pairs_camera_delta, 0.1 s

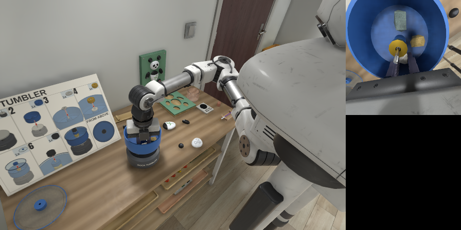R -112 119 723, -7 77 63, 97 -8 21, 23. Base. Camera 671, 8 -77 -63

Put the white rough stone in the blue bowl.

position x=+0 y=+2 z=+1 rotation rx=+0.0 ry=-0.1 rz=+0.1 grip=+15 | base forward=+0 left=+0 turn_left=+0.0
